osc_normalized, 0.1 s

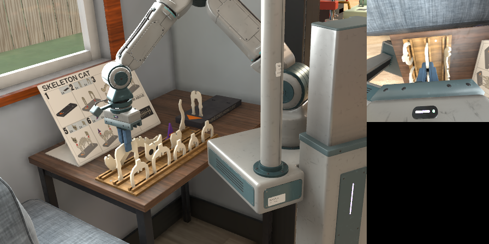R 255 446 872, -1 0 -100, 86 50 -1, 6. Base. Camera -898 684 1430, 86 -32 -39, -37 -93 -7

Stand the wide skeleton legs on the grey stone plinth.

[-0.001, 0.001, 0.019, 0.000, 0.000, 0.000, 1.00, 0.000, 0.000, 0.000]
